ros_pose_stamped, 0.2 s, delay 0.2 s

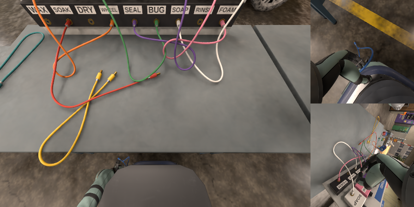R 496 -306 1076, 80 -1 -59, -18 95 -27, 0, tips 15 32 90, 16 48 92, 5 37 62. L 181 192 277, -4 -75 -66, -24 -63 73, 33, tips 13 -16 104, 18 -61 105, 4 -61 105. Base. Head 0 45. Camera 235 -1 1179, 44 0 -90, 0 -100 0
right_pose: {position: {x: 0.4958, y: -0.3063, z: 1.0756}, orientation: {x: -0.144, y: 0.881, z: -0.079, w: 0.444}}
right_gripper: {position: 0.0000}
right_thumb: {thumb_x: 0.0147, thumb_y: 0.0316, thumb_z: 0.0901}
right_index: {index_x: 0.0157, index_y: 0.0477, index_z: 0.0916}
right_middle: {middle_x: 0.0054, middle_y: 0.0366, middle_z: 0.0624}
left_pose: {position: {x: 0.1815, y: 0.1918, z: 0.2768}, orientation: {x: 0.904, y: -0.118, z: 0.032, w: 0.411}}
left_gripper: {position: 0.0326}
left_thumb: {thumb_x: 0.0128, thumb_y: -0.0157, thumb_z: 0.1043}
left_index: {index_x: 0.0180, index_y: -0.0608, index_z: 0.1049}
left_middle: {middle_x: 0.0036, middle_y: -0.0610, middle_z: 0.1052}
base: {forward: 0.0000, left: 0.0000, turn_left: 0.000}
head: {pan: 0.000, tilt: 0.785}

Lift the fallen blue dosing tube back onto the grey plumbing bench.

right_pose: {position: {x: 0.4960, y: -0.3064, z: 1.0754}, orientation: {x: -0.144, y: 0.881, z: -0.079, w: 0.444}}
right_thumb: {thumb_x: 0.0147, thumb_y: 0.0308, thumb_z: 0.0903}
right_index: {index_x: 0.0157, index_y: 0.0479, index_z: 0.0917}
right_middle: {middle_x: 0.0053, middle_y: 0.0367, middle_z: 0.0629}
left_pose: {position: {x: 0.1803, y: 0.1885, z: 0.2770}, orientation: {x: 0.923, y: -0.114, z: 0.038, w: 0.365}}
left_thumb: {thumb_x: 0.0131, thumb_y: -0.0162, thumb_z: 0.1042}
left_index: {index_x: 0.0177, index_y: -0.0601, index_z: 0.1048}
left_middle: {middle_x: 0.0037, middle_y: -0.0615, middle_z: 0.1052}
base: {forward: -0.0001, left: 0.0000, turn_left: 0.000}
